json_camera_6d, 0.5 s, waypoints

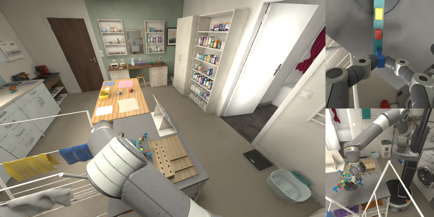R -299 338 743, 9 81 57, 87 22 -44, 7, tips 0 -15 175, 30 95 176, 0 15 177, -30 102 174. Base. Camera 1738, 0 -81 -58
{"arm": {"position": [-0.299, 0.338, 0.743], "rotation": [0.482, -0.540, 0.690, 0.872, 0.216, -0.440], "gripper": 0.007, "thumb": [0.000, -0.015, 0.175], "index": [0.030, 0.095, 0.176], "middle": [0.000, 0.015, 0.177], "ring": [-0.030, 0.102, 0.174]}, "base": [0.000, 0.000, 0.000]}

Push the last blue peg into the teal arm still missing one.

{"arm": {"position": [-0.299, 0.362, 0.764], "rotation": [0.481, -0.541, 0.690, 0.872, 0.216, -0.438], "gripper": 0.000, "thumb": [0.000, 0.013, 0.159], "index": [0.030, 0.095, 0.176], "middle": [0.000, -0.030, 0.148], "ring": [-0.030, 0.108, 0.170]}, "base": [0.000, 0.000, 0.000]}
